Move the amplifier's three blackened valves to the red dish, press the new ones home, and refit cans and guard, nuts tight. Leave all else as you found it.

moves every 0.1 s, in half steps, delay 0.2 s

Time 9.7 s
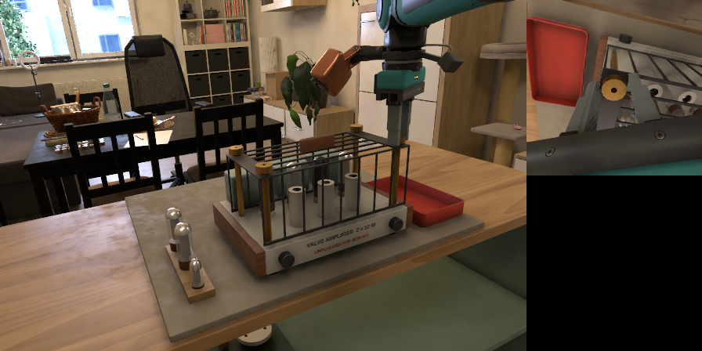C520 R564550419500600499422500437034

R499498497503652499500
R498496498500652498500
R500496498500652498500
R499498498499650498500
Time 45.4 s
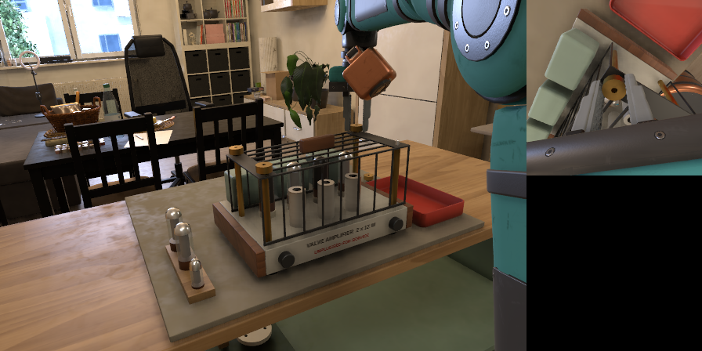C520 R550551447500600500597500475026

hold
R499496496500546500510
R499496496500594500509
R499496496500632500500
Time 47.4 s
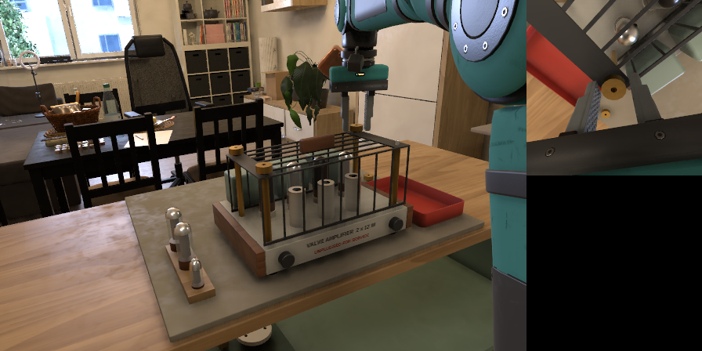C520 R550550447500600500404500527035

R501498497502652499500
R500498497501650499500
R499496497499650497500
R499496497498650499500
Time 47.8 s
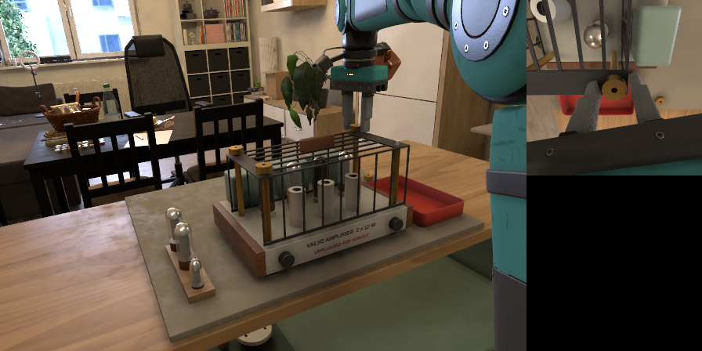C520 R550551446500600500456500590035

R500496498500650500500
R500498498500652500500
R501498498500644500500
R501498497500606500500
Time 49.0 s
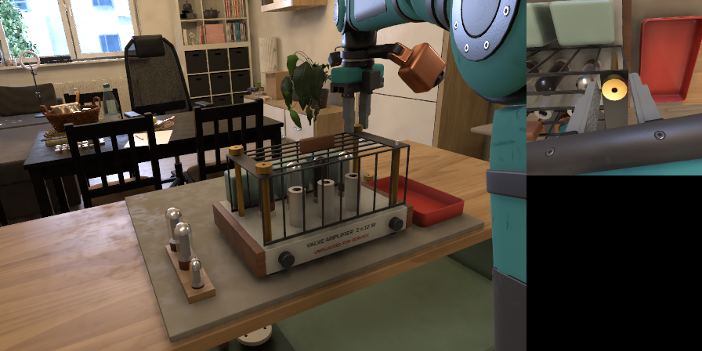C520 R550550447500600500578500562027

R500496497500354500500
R501498497500350500500
R501498497500348500500
R500498498500348500500
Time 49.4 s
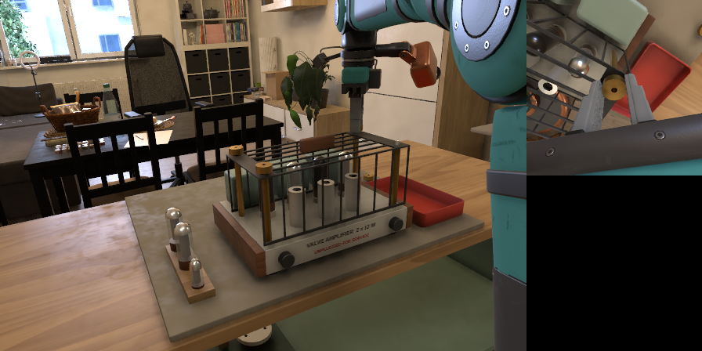C520 R550550447500600500515500599026

R500498498500348500500
R501498498500350500500
R499496497500350500500
R500498497500350500500
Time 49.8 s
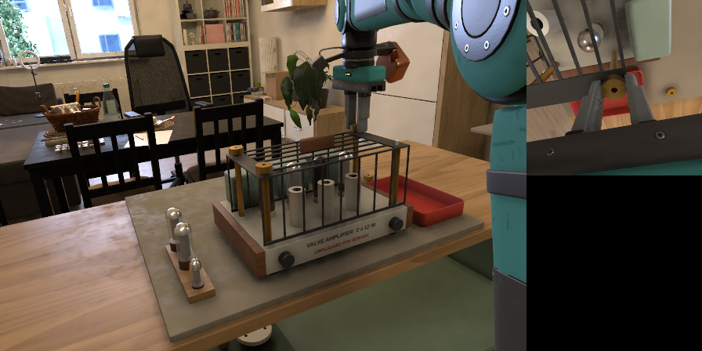C520 R550550447500600500436500577026

R500498497500348500500
R501498497500348500500
R499498498500348500500
R500496498500350500500
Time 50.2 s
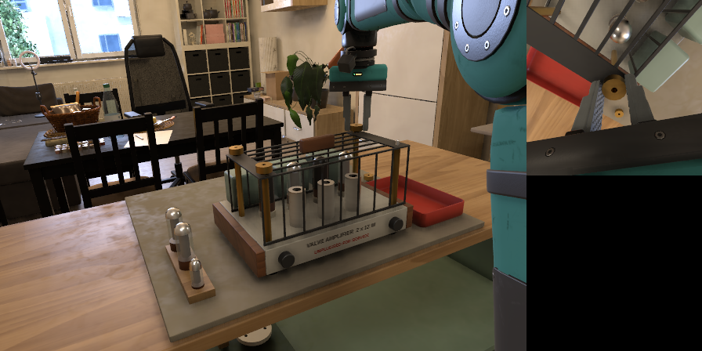C520 R550550446500600500400500505026

R500496498500350500500
R499498497500350500500
R499498497500348500500
R500498497500348500500
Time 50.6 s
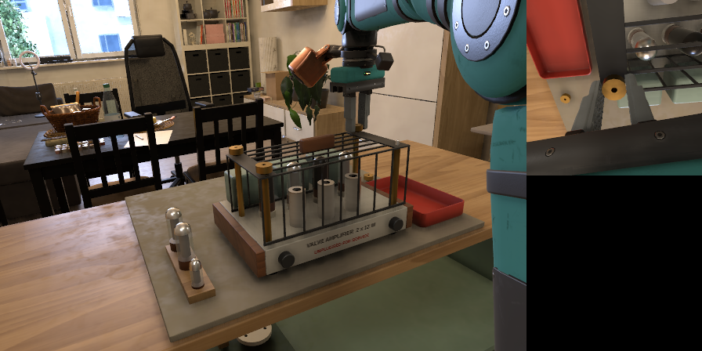C520 R551550446500600500429500429026

R499498498500348500500
R499496498500350500500
R500496498500350500500
R500498498500350500500
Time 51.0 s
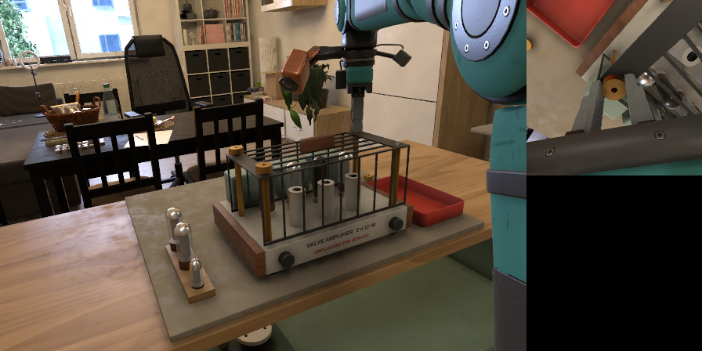C520 R551550447500600500505500400026

R499498498500348500500
R499498497500348500500
R500498497500356500500
R500498497500396500500
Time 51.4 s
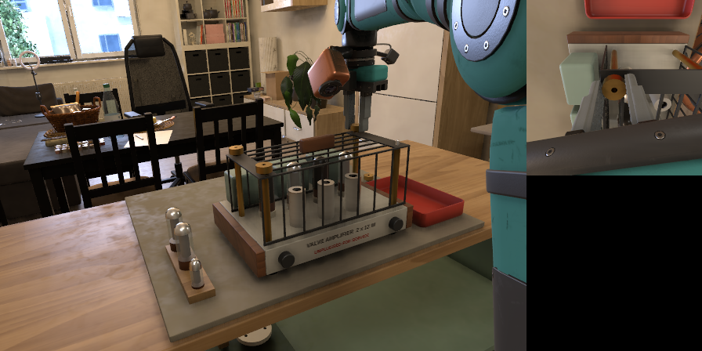C520 R551550447500600500578500437026

R498498496500440500500
hold
R499498496
hold
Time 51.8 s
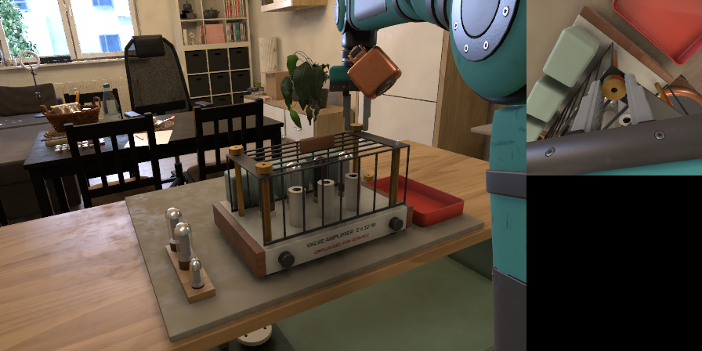C520 R550550447500600500597500478026

hold
R499498496500548500510
R499498496500594500508
R499498496500632500500
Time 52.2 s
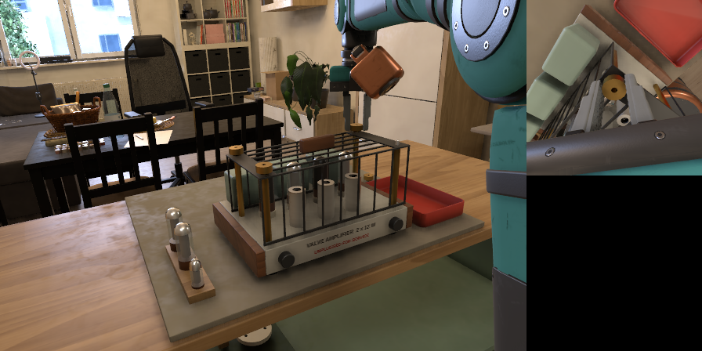C520 R550550447500600500597500475027

R501496497500646500500
R501496497501650502500
R501496499501652501500
R501496498502652501500
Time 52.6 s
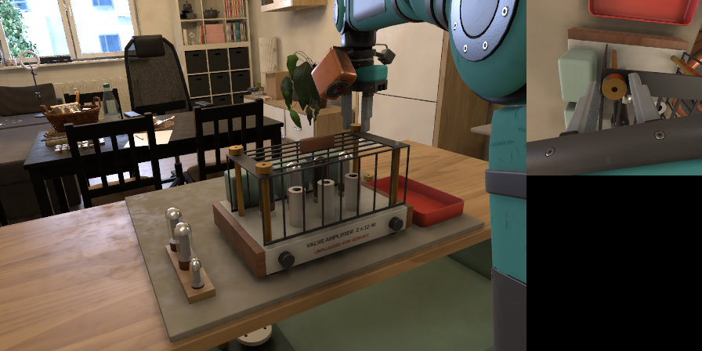C520 R550550447500600500554499416034

R501496498500652500500
R501496496500650500500
R500498496502650500500
R499496496502650499500
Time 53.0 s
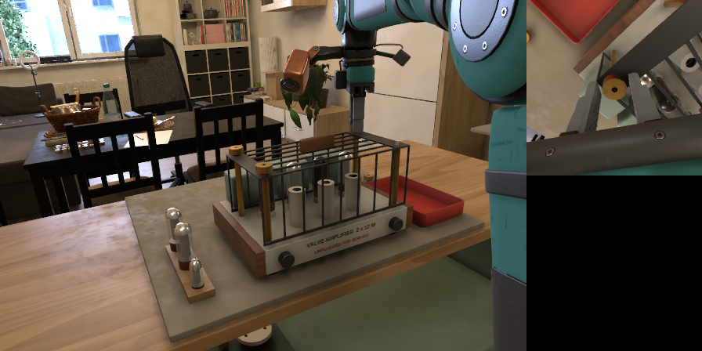C520 R550550447500600499473499404034

R501496497502652499500
R500496497502652499500
R500498497501652498500
R499498497503650499500
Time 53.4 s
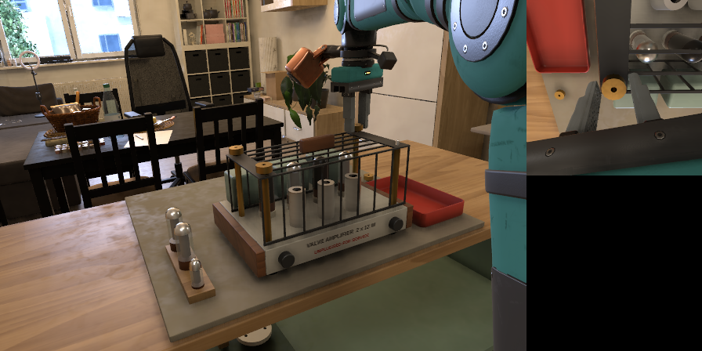C520 R550550447500600499410500456034

R499498496502650500500
R500496496502650500500
R501496496500650500500
R501496497500652500500
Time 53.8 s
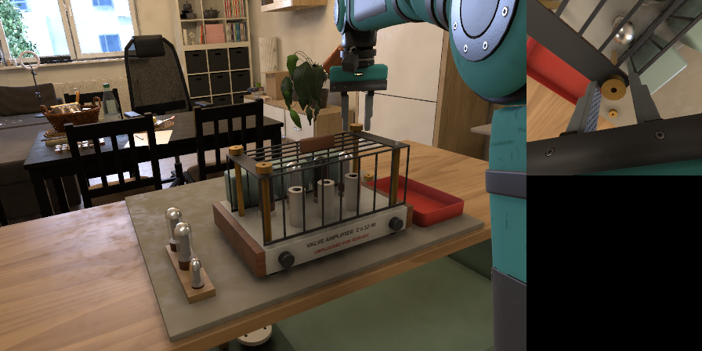C520 R550550446500600500407500537034

R501498497499652498500
R500498497499652499500
R499496497498650499500
R499496497501650498500
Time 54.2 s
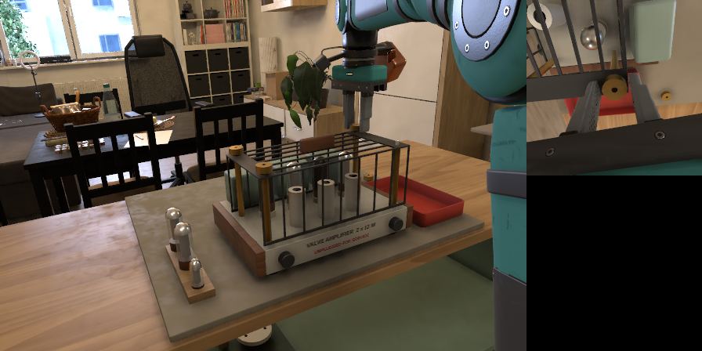C520 R551550446500600500465500594034

R500496498500650498500
R500498498500650500500
R499498498500644500500
R501498497500606500500
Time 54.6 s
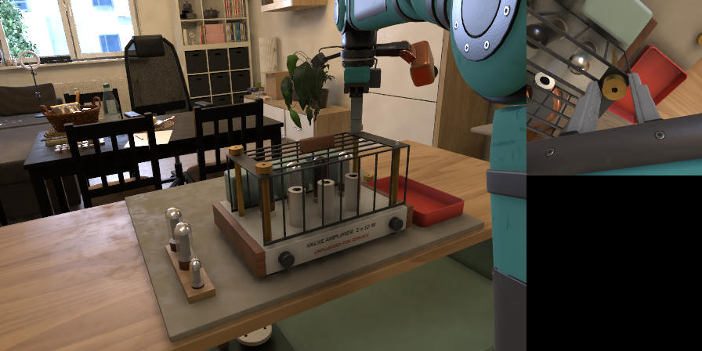C520 R550550446500600500546500589034

R500496497
hold
hold
hold
